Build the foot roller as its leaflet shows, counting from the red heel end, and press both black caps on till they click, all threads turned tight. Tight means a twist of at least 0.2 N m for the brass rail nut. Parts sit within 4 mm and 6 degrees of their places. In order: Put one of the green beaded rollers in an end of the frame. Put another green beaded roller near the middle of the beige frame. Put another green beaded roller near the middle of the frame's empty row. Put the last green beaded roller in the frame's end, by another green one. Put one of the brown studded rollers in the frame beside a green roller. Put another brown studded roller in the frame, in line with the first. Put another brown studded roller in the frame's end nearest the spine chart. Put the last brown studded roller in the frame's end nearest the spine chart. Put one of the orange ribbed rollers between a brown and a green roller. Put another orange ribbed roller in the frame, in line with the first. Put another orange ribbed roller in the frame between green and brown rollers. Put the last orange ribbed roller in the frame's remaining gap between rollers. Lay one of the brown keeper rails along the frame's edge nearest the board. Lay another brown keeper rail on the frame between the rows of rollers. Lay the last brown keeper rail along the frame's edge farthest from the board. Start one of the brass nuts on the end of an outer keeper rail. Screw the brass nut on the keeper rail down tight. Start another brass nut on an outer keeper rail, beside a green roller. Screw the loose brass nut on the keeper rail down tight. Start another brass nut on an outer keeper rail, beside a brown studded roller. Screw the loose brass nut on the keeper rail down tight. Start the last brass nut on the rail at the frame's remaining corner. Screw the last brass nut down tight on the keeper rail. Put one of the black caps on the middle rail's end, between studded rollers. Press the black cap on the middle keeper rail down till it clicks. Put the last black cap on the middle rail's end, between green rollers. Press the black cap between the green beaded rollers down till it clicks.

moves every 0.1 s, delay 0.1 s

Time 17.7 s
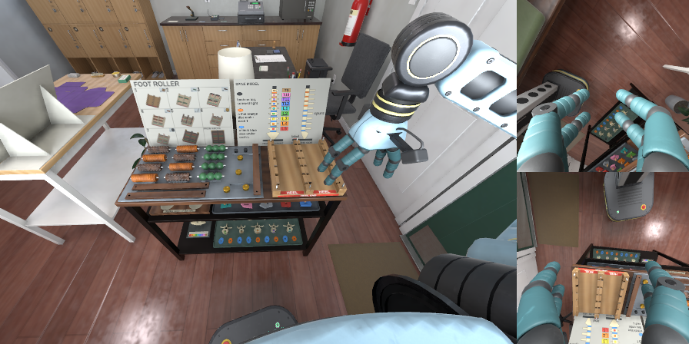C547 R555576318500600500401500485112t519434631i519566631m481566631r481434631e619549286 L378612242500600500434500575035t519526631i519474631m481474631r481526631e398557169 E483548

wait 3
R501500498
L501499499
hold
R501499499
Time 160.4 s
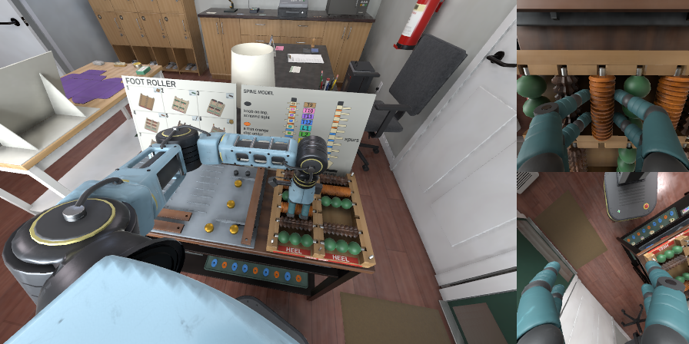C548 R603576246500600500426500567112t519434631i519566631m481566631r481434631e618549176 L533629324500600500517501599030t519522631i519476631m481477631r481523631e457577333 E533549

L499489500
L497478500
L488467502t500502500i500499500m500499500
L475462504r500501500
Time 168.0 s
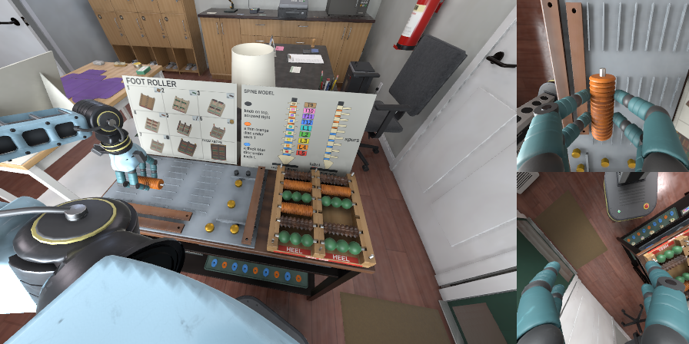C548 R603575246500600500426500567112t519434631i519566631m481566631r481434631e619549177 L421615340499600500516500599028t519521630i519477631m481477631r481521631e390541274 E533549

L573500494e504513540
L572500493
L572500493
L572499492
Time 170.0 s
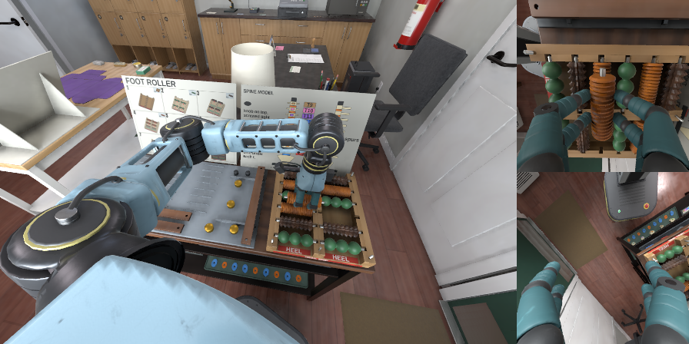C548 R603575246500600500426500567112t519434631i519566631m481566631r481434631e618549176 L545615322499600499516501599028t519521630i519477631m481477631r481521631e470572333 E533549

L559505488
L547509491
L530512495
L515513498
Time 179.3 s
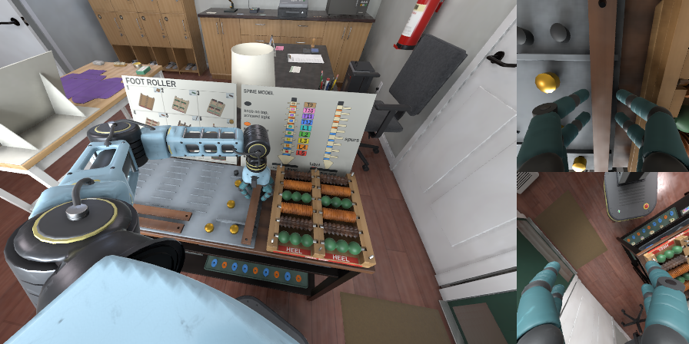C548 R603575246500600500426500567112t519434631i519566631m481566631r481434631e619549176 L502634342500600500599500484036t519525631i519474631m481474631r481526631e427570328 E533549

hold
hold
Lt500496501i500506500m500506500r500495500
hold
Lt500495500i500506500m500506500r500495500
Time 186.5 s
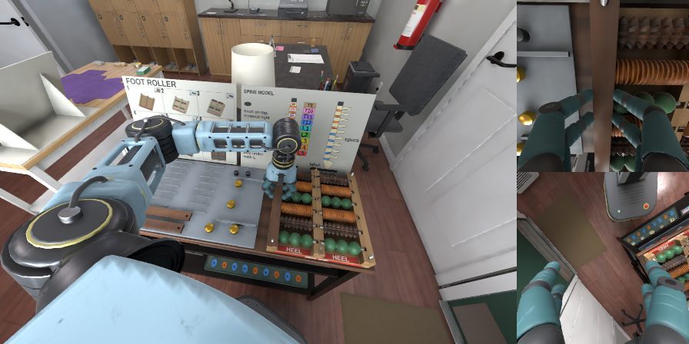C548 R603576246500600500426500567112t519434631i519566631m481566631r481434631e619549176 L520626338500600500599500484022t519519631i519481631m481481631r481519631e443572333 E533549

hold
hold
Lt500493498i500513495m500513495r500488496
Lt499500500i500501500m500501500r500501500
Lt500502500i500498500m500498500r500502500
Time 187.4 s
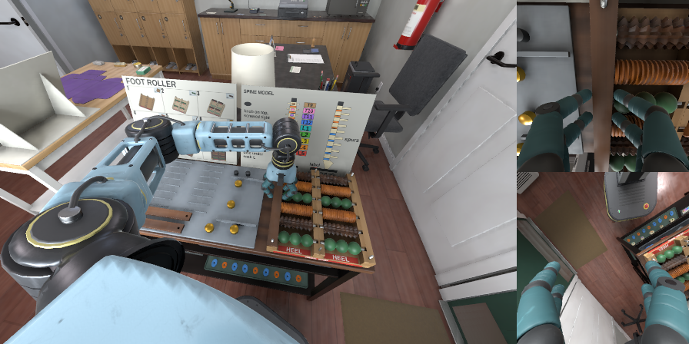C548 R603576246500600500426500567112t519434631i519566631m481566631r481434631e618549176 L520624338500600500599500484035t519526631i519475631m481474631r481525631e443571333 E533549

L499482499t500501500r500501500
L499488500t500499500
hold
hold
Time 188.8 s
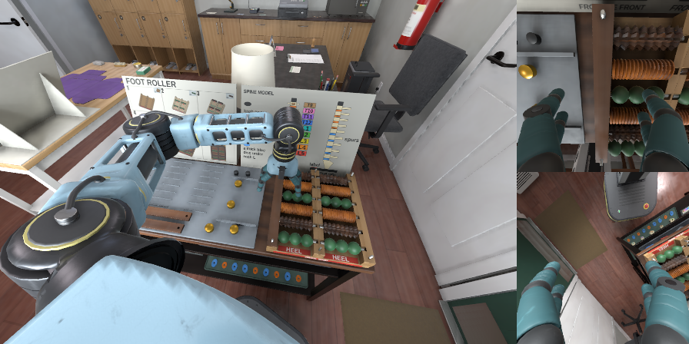C548 R603576246500600500426500567112t519434631i519566631m481566631r481434631e618549176 L520619338500600500599500484112t519565631i519435632m481435632r481565632e444569334 E533549

Lm500499499r500501499
L497495499500499500500t500488500i500511499m500511499r500488499
L493488499500498500500
L479486498500493500500t500489499i500510499m500511499r500489499
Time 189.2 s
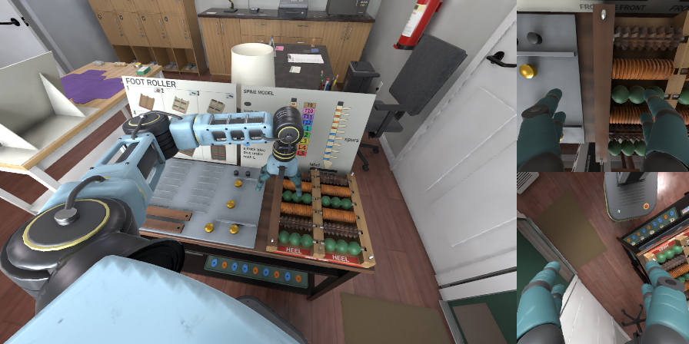C548 R603576246500600500426500567112t519434631i519566631m481566631r481434631e618549176 L519618338500600500599500485098t519556632i519442632m481442632r481558632e443569334 E533549

L459490498500487500500t500490499i500510499m500511499r500489499
L442495497500481500500t500489497i500511500m500512499r500488498
L432498496500478500500t500487491i500512495m500512493r500487493
L428500495499476501500t500483484i500512489m500514487r500485486
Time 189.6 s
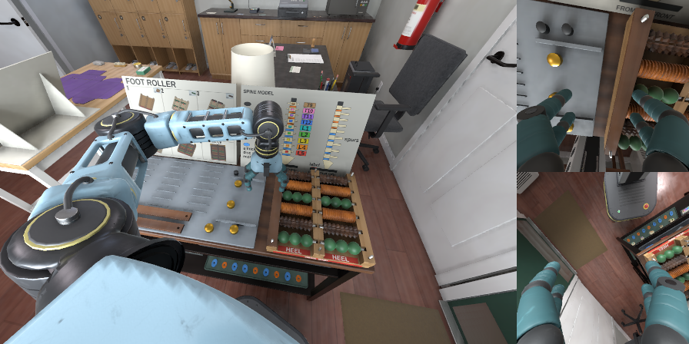C548 R603576246500600500426500567112t519434631i519566631m481566631r481434631e618549176 L503616337501600501600499503072t519543628i519454630m481455630r481544629e427566328 E533549

L428500495499476501500t500485484i500517482m500516483r500484483
L428500495499476501500t500489488i500514485m500513486r500487486
L428499496499476501500t500491492i500511488m500510489r500491490
L428499495500476501500t500492496i500509492m500509493r500492494
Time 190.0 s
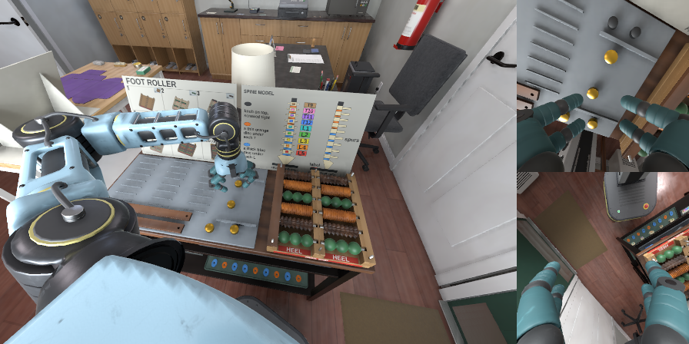C548 R603576246500600500426500567112t519434631i519566631m481566631r481434631e619549176 L479616336501600500595499531038t519526611i519472613m481472613r481527612e406558313 E533549

L428499495499475501500t500497499i500508496m500507497r500493497e458473438
L428500495499475501500t500498500i500502498m500503499r500497499e465476435
L428500495499476501500i500501499m500501499r500499499
L428500495500476501500t500497498i500503498m500503498r500497498
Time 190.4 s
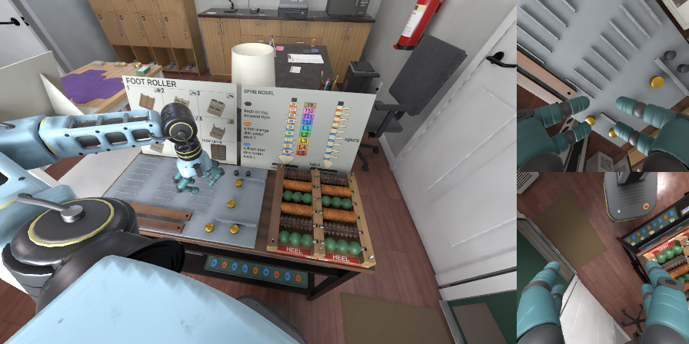C548 R603576246500600500426500567112t519434631i519566631m481566631r481434631e619549177 L452616335501600500580500559028t519521609i519477609m481478609r481522609e393549292 E533549

L428499495500476501500t500499500i500501500m500501500r500499500
L429499495500476501500t500498499i500503499m500503499r500497499
L429499495500476501500t500501501i500501501m500500501r500500501
L429499496500476501500e500491457
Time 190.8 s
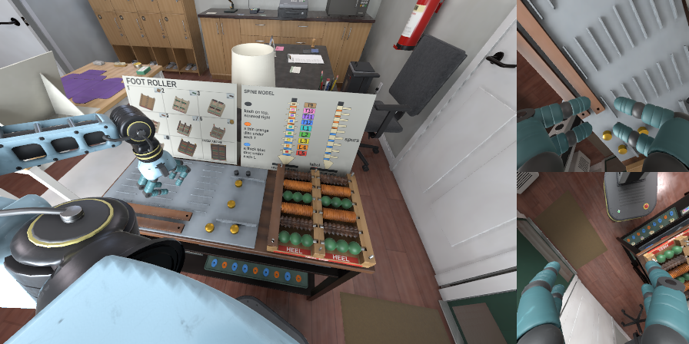C548 R603576246500600500426500567112t519434631i519566631m481566631r481434631e619549177 L431616334501600500563500577024t519520609i519479609m481480609r481520609e390543272 E533549

L429500496500476501500e501495462
L428500496500476501500e502497469
L428500495500476501500e503497476
L434500495500477501500e502499482
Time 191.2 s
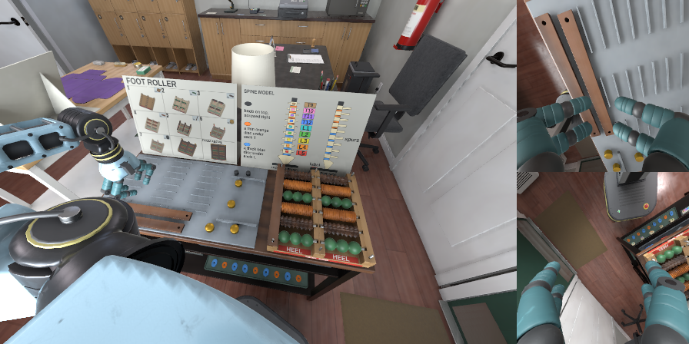C548 R603575246500600500426500567112t519434631i519566631m481566631r481434631e619549177 L404615332501600500536500593025t519521609i519479609m481479609r481521609e390541260 E533549

L445500496500477501500
L456506497500481501500
L464517498500488501500
L473523499
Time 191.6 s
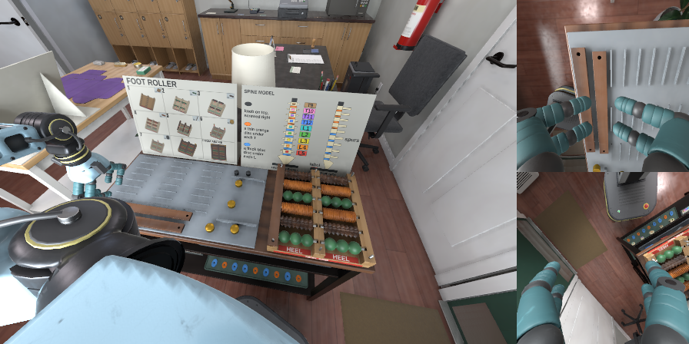C548 R603576246500600500426500567112t519434631i519566631m481566631r481434631e619549177 L390618331501600500517500598025t519521609i519479609m481479609r481521609e391542258 E533549

L484522499
L493515500
L497508500
hold
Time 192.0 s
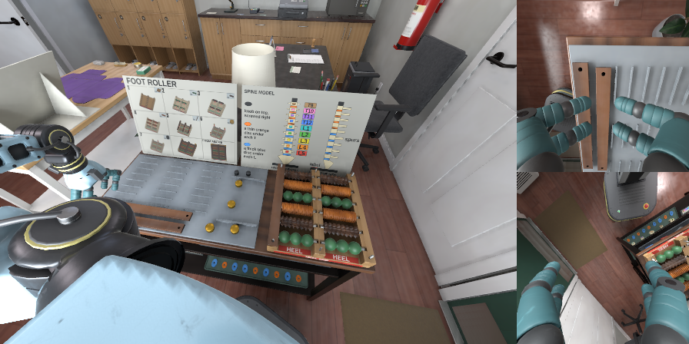C548 R603576246500600500426500567112t519434631i519566631m481566631r481434631e619549177 L386624331500600500516500599025t519521609i519479609m481479609r481521609e390543259 E533549

L500501499
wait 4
L501500500
hold
hold
hold
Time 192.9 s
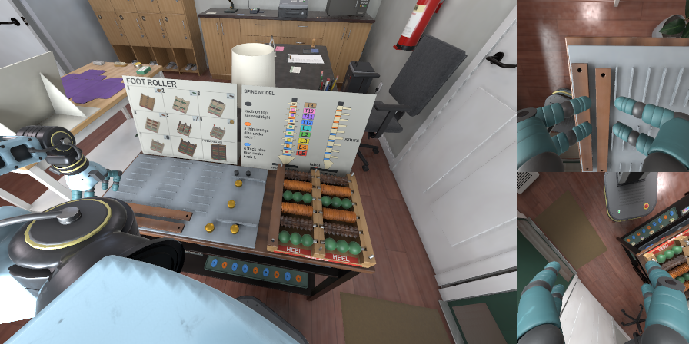C548 R603576246500600500426500567112t519434631i519566631m481566631r481434631e619549177 L386624331500600500516500599025t519521609i519479609m481479609r481521609e390543260 E533549

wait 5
L510503498
L520508496
L533514494e500501501
L541518493e499503502
L541519493
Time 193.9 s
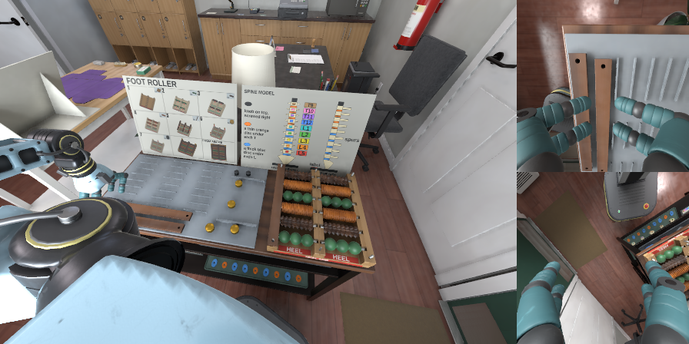C548 R603575246500600500426500567112t519434631i519566631m481566631r481434631e619549177 L393627330500600500516500599025t519521609i519479609m481479609r481521609e390543260 E533549

L535519494
L525520495
L516520497
L509518498
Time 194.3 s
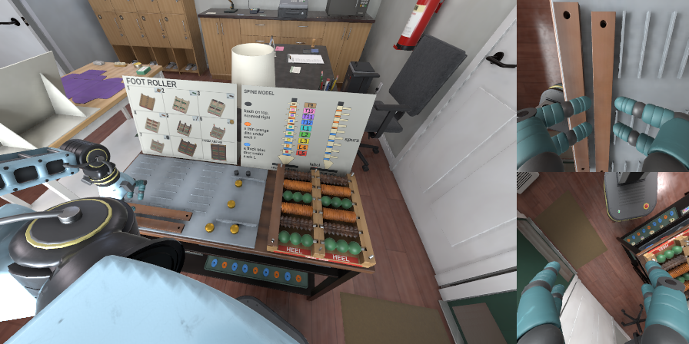C548 R603576246500600500426500567112t519434631i519566631m481566631r481434631e619549177 L404634328500600500516500599025t519521609i519479609m481479609r481521609e389544263 E533549

L504514499
L501509499
L500505499
hold
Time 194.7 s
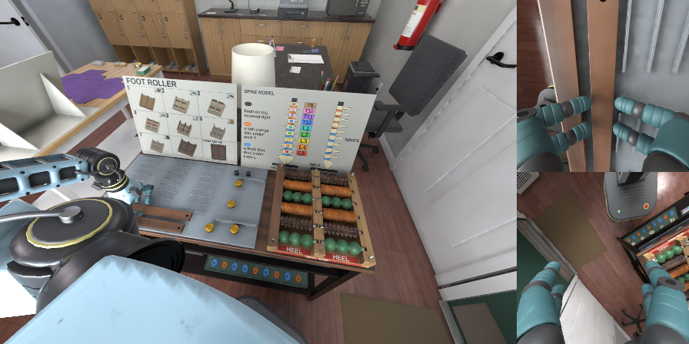C548 R603576246500600500426500567112t519434631i519566631m481566631r481434631e619549177 L406639328500600500516500599025t519521609i519479609m481479609r481521609e389544265 E533549

hold
hold
Lt500495500i500505500m500505500r500495500
hold
Lt500495500i500505500m500505500r500495500
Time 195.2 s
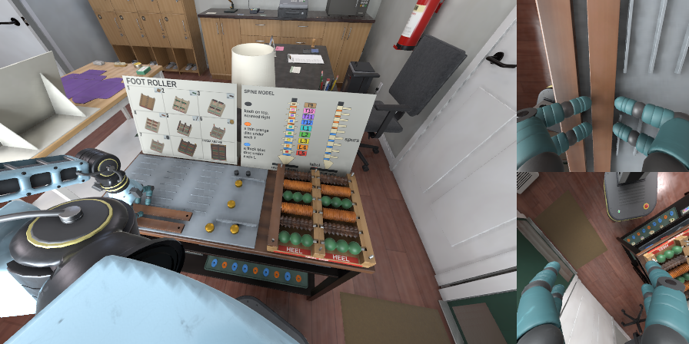C548 R603576246500600500426500567112t519434631i519566631m481566631r481434631e619549177 L406640328500600500516500599019t519517609i519483609m481482609r481518609e389544265 E533549

Lt500495500i500505500m500505500r500495500
Lt500499500i500501500m500501500r500497500
Lt500498498i500503498m500503498r500497498
Lt500497497i500505496m500505496r500495496
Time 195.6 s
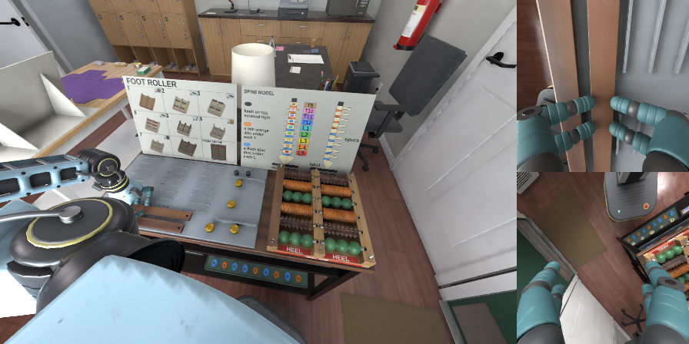C548 R603576246500600500426500567112t519434631i519566631m481566631r481434631e619549177 L406639328500600500516500599017t519516609i519483610m481483610r481516610e389544265 E533549

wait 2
L500499500
hold
L500498499
L500497499
L500494499
L500489499
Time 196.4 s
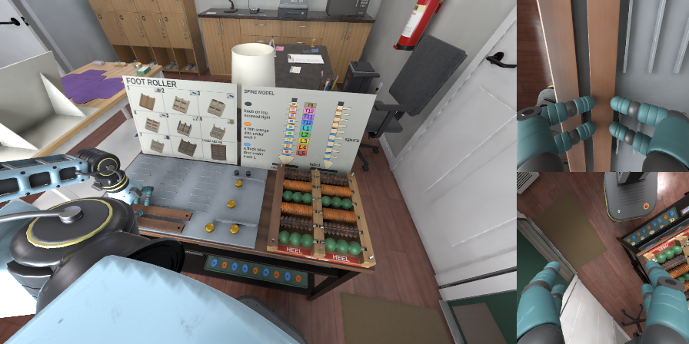C548 R603576246500600500426500567112t519434631i519566631m481566631r481434631e619549177 L406638328500600500516500599017t519516609i519483610m481483610r481516610e389544265 E533549

L500483500
L500476500e501498488
L503464501
L509455501500501500500
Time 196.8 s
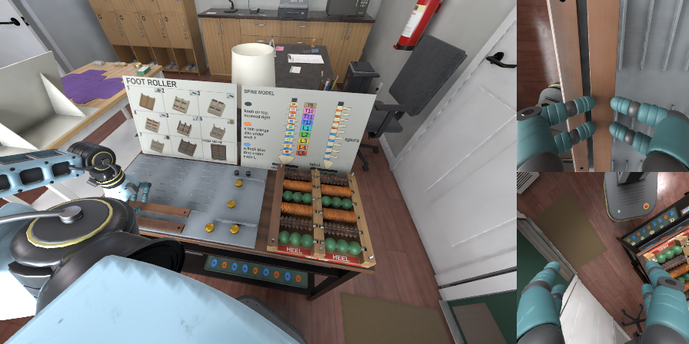C548 R603576246500600500426500567112t519434631i519566631m481566631r481434631e619549177 L406631328500600500516500599017t519516609i519483610m481483610r481516610e390543261 E533549

L523461503500506500500
L538473506500513500500
L553487509499518500500e497505525
L562495511499520500500
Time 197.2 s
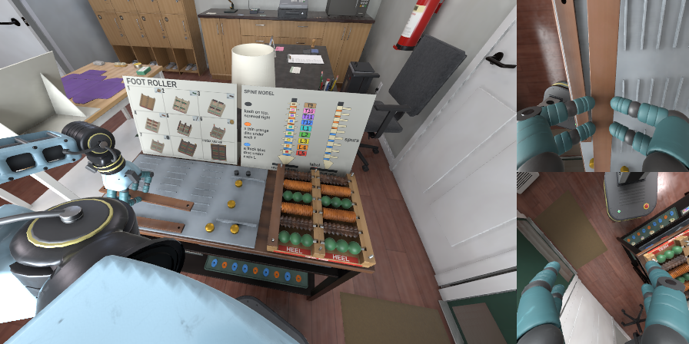C548 R603576246500600500426500567112t519434631i519566631m481566631r481434631e619549177 L417620330499600500528500596016t519516609i519483610m481483610r481516610e390541263 E533549

L567499511500521499500
L568499510500521499500
L568499509500520499500
L569500507500519499500
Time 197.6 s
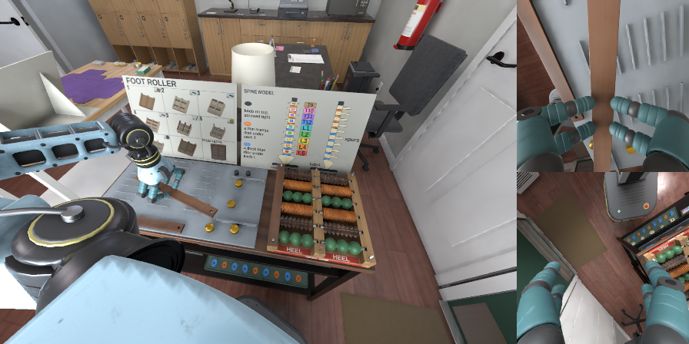C548 R603575246500600500426500567112t519434631i519566631m481566631r481434631e619549177 L443620334499600500552501585016t519516609i519483610m481483610r481516610e390545280 E533549

L568500505500519499500
L566500504500519499500
L564499502500521499500
L564499500500522499500
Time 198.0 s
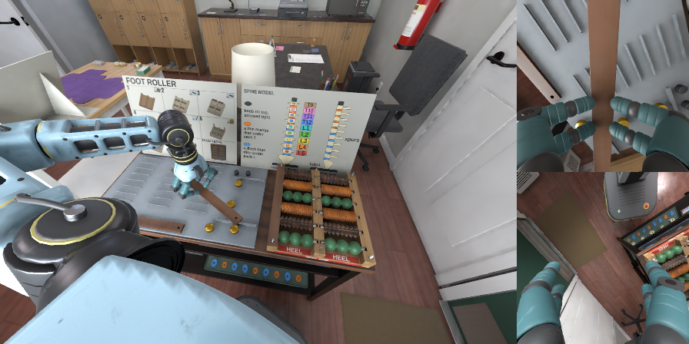C548 R603575246500600500426500567112t519434631i519566631m481566631r481434631e619549177 L465620336499600499571501571016t519516609i519483610m481483610r481516610e396552300 E533549

L565499499501522499500
L567500497500522499500
L568500496500522499500e551523549
L569499496500522499500e557519545
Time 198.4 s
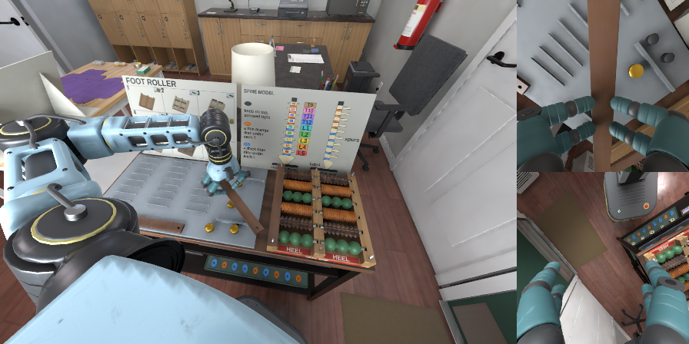C548 R603575246500600500426500567112t519434631i519566631m481566631r481434631e619549177 L488620335499600499587501550016t519516609i519483610m481483610r481516610e411561318 E533549

L569499496501522499500
L569499496501522499500
L569499496501521499500
L569500496501521499500
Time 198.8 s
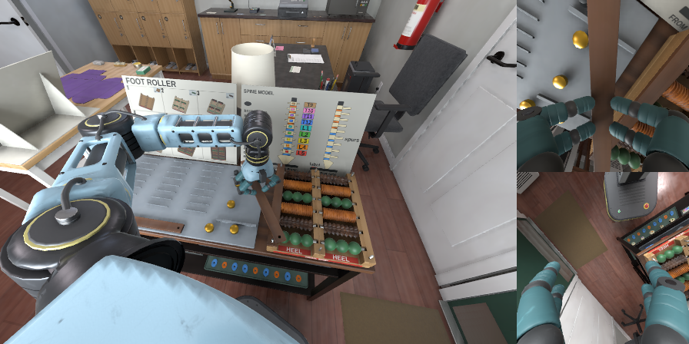C548 R603575246500600500426500567112t519434631i519566631m481566631r481434631e619549177 L508620334499600499596501529016t519516609i519483610m481483610r481516610e432567331 E533549

L569499496500521499500
L568499496500521499500
L568499496500521499500
L566500496501521498500
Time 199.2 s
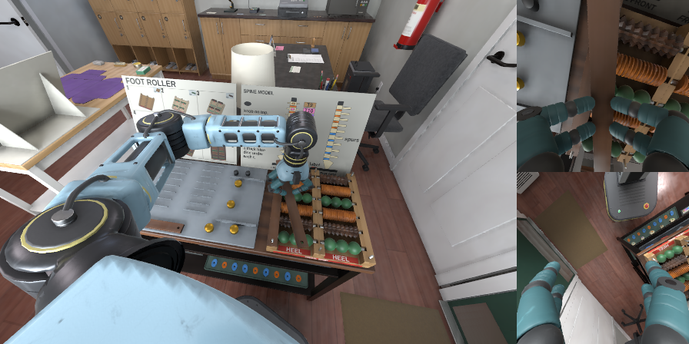C548 R603575246500600500426500567112t519434631i519566631m481566631r481434631e618549176 L535620333499600499600501502016t519516609i519483610m481483610r481516610e456569335 E533549

L557500497501519498500
L545500498501516498500
L530503499501510498500
L516506500
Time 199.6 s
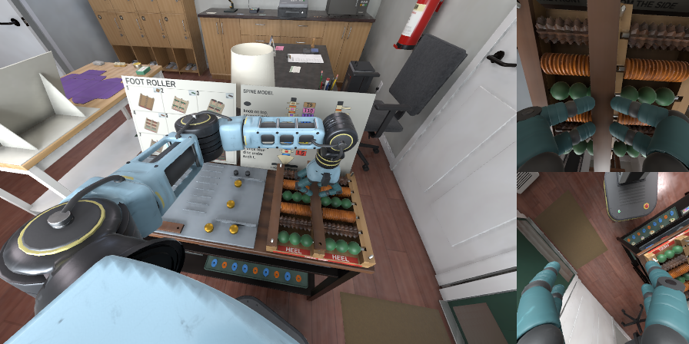C548 R603576246500600500426500567112t519434631i519566631m481566631r481434631e618549176 L549620332499600499599501485016t519516609i519483610m481483610r481516610e473569333 E533549

L507506500
hold
hold
hold
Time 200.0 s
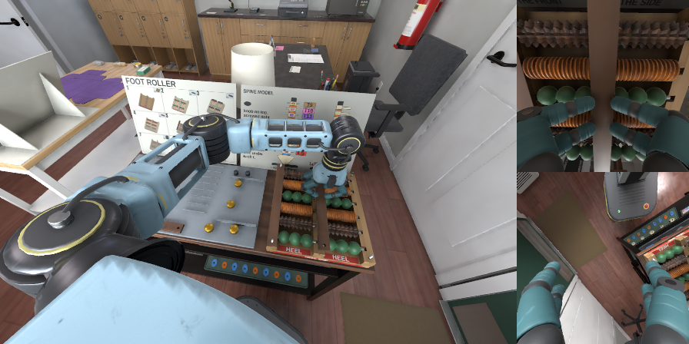C548 R603575246500600500426500567112t519434631i519566631m481566631r481434631e618549176 L551622332500600500599500484016t519516609i519483610m481483610r481516610e474569332 E533549

hold
hold
hold
L497500501
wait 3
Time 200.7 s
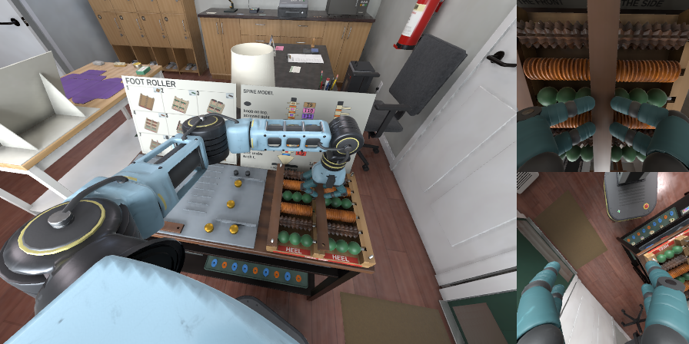C548 R603575246500600500426500567112t519434631i519566631m481566631r481434631e618549176 L551622333500600500599500484016t519516609i519483610m481483610r481516610e474569332 E533549

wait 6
L498503500
L498507500
L498508500
L499506500
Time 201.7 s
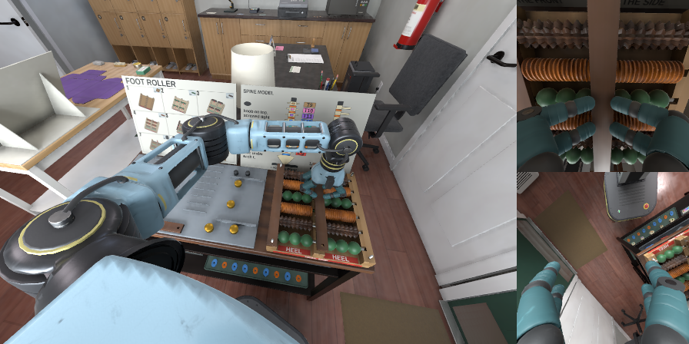C548 R603575246500600500426500567112t519434631i519566631m481566631r481434631e618549176 L551624333500600500599500484016t519516609i519483610m481483610r481516610e474570332 E533549

L499506500
L499507500
L499508499
L499508499
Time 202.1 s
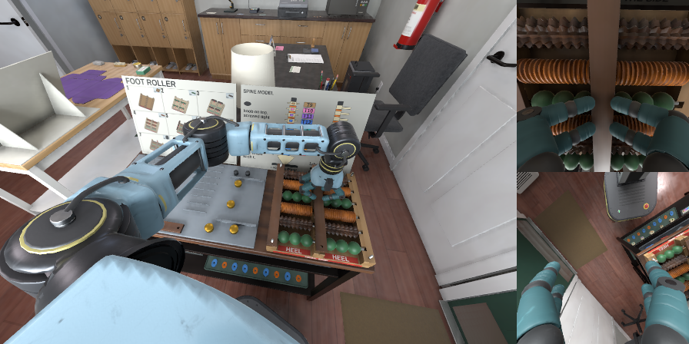C548 R603575246500600500426500567112t519434631i519566631m481566631r481434631e618549176 L551626333500600500599500484016t519516609i519483610m481483610r481516609e474571332 E533549

L499508500
L498507500
L498505500
L498503500
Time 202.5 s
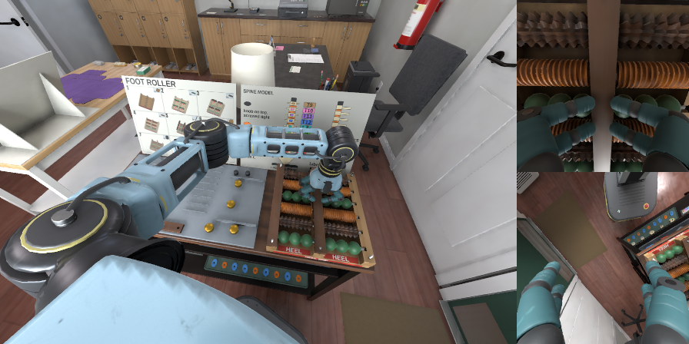C548 R603575246500600500426500567112t519434631i519566631m481566631r481434631e618549176 L551629333500600500599500484016t519516609i519483610m481483609r481516610e474572332 E533549

hold
hold
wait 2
Lt500499499i500503498m500503498r500497498
Lt500500499i500500499m500501500r500500501
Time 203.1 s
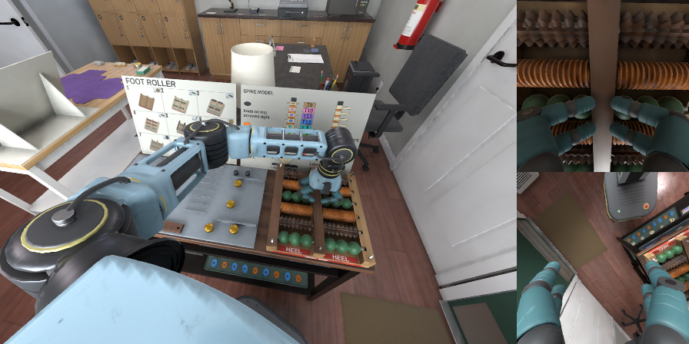C548 R603575246500600500426500567112t519434631i519566631m481566631r481434631e618549176 L550629333500600500599500484017t519516609i519484609m481483609r481516610e473572332 E533549

Lt500502500i500498500m500498500r500502500
L499498500t500505500i500495500m500495500r500505500
L499492499t500509501i500491501m500491500r500509500
L499483499
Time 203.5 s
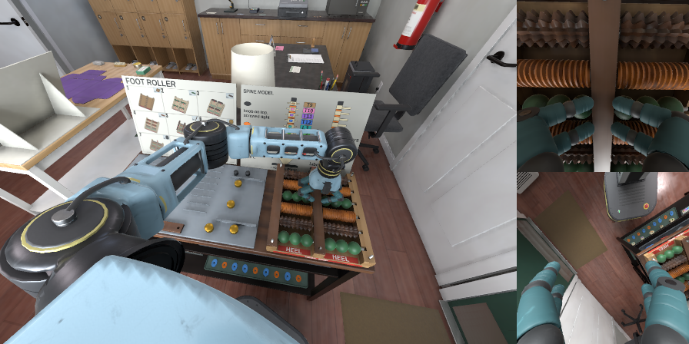C548 R603575246500600500426500567112t519434631i519566631m481566631r481434631e618549176 L550629333500600500599500484026t519521609i519479609m481479610r481520610e474572332 E533549

L499470500
L499460500
L499458500
L499462499
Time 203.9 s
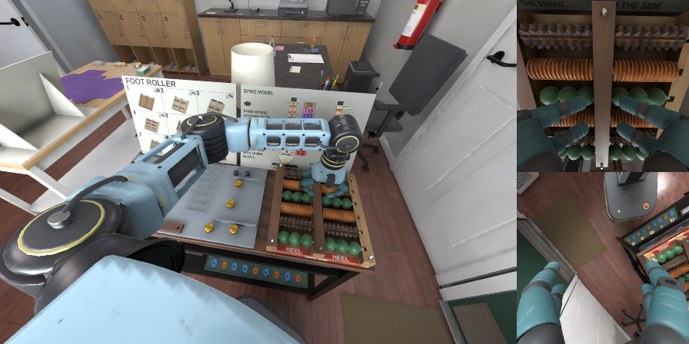C548 R603575246500600500426500567112t519434631i519566631m481566631r481434631e618549176 L550617333501600500599499484035t519526610i519475610m481475610r481525610e474567333 E533549

L499471499
L499481500
L499489500
hold
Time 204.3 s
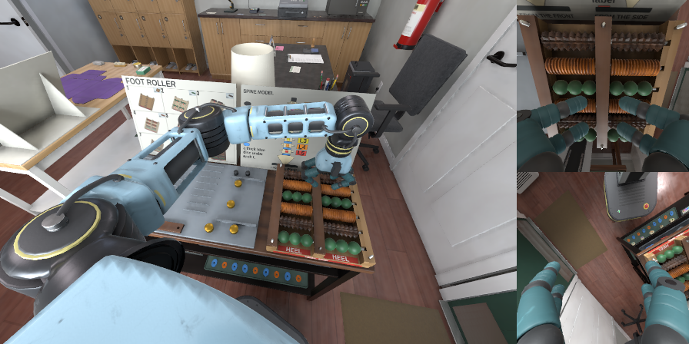C548 R603575246500600500426500567112t519434631i519566631m481566631r481434631e618549176 L551609333500600500599500484035t519526610i519475610m481475610r481525610e474564333 E533549

hold
hold
hold
B500497500
B498488500
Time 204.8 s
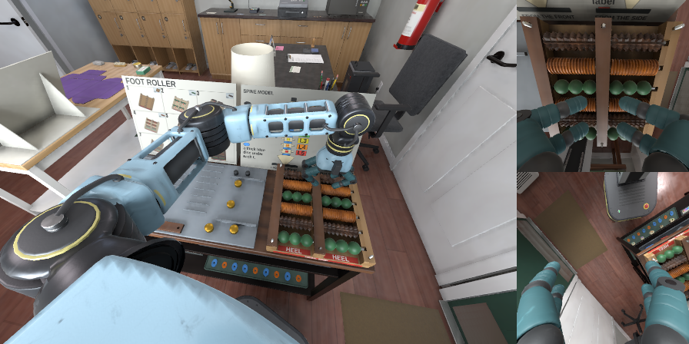C548 R603575246500600500426500567112t519434631i519566631m481566631r481434631e619549176 L551609333500600500599500484035t519526610i519475610m481475610r481525610e475564333 E533549

B496475500
B494463500
B492454499
B491448499
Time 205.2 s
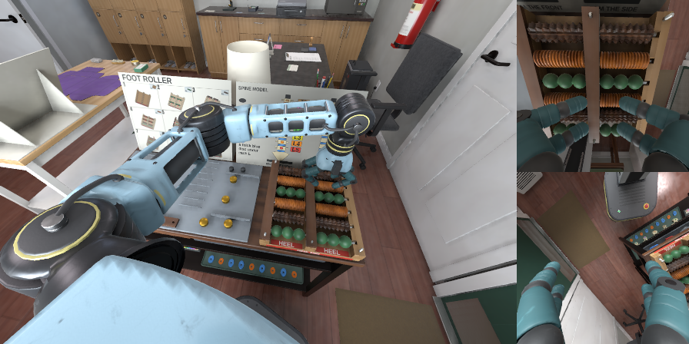C548 R603575245500600500426500567112t519434631i519566631m481566631r481434631e621549173 L551609332501600500599499484035t519526610i519475610m481475610r481525610e477564330 E533549

B492445499
B492447500
B492452500
B493460499
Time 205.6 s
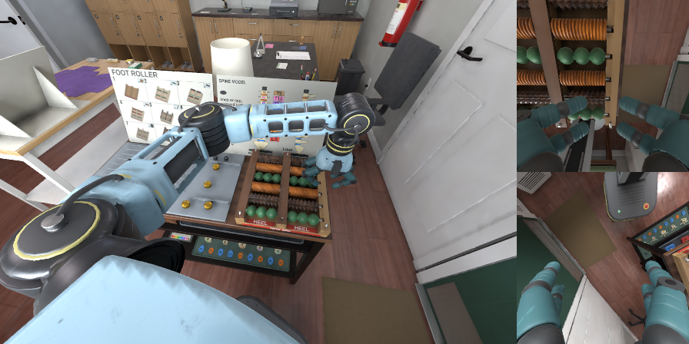C548 R602576246500600500426499567112t519434631i519566631m481566631r481434631e617549177 L550609333500600500599500484035t519526610i519475610m481475610r481525610e473564334 E533549

B495471499
B498484500
hold
L497500502
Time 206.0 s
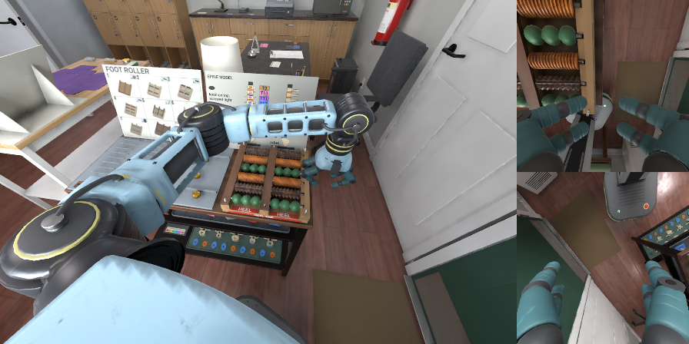C548 R602576246500600501426499567112t519434631i519566631m481566631r481434631e617549178 L550609334500600500599500484035t519526610i519475610m481475610r481525610e473564335 E533549

hold
hold
hold
hold
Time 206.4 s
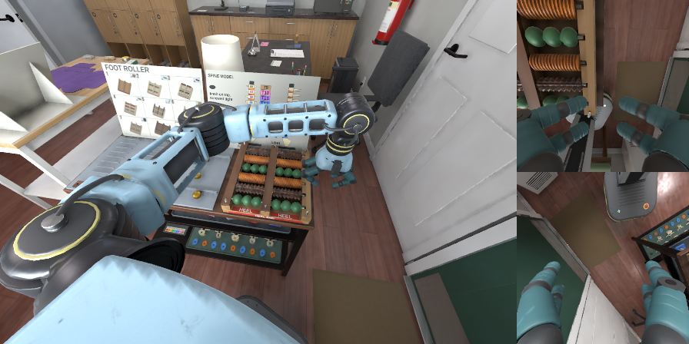C548 R603575246500600500426500567112t519434631i519566631m481566631r481434631e618549176 L551609333500600500599500484035t519526610i519475610m481475610r481525610e474564333 E533549

hold
hold
hold
hold
